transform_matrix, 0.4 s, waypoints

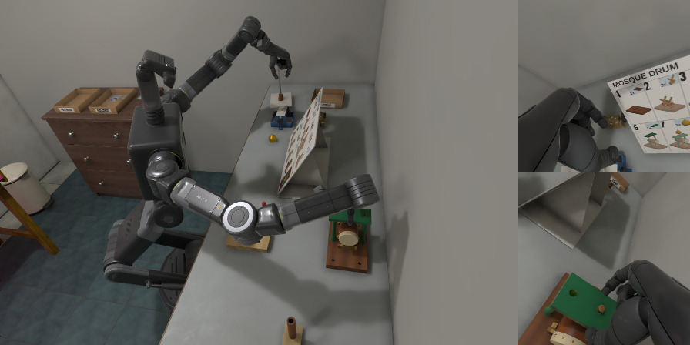R 579 -427 162, 0 -1 -100, 43 90 -1, 32, tips 15 14 124, 16 77 125, 7 45 63, -10 42 56, -22 42 51. L 541 197 349, 0 0 -100, -100 0 0, 16, tips 15 -25 124, 15 -69 126, 6 -43 74, -10 -40 66, -21 -39 60. Base. Camera 257 -1026 925, 8 75 -66, 97 -20 -12
right matrix: -0.905 0.426 -0.002 0.579 0.426 0.905 -0.007 -0.427 -0.001 -0.007 -1.000 0.162; gripper: 0.032; thumb: 0.015 0.014 0.124; index: 0.016 0.077 0.125; middle: 0.007 0.045 0.063; ring: -0.010 0.042 0.056; little: -0.022 0.042 0.051
left matrix: 0.003 -1.000 0.002 0.541 -1.000 -0.003 -0.003 0.197 0.003 -0.002 -1.000 0.349; gripper: 0.016; thumb: 0.015 -0.025 0.124; index: 0.015 -0.069 0.126; middle: 0.006 -0.043 0.074; ring: -0.010 -0.040 0.066; little: -0.021 -0.039 0.060
base: 0.000 0.000 0.000

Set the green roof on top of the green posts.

right matrix: -0.905 0.425 -0.002 0.578 0.425 0.905 -0.007 -0.427 -0.001 -0.007 -1.000 0.162; gripper: 0.036; thumb: 0.015 0.011 0.124; index: 0.016 0.080 0.125; ring: -0.011 0.043 0.056; little: -0.021 0.041 0.052
left thumb: 0.015 -0.026 0.124; index: 0.015 -0.068 0.125; middle: 0.006 -0.044 0.074
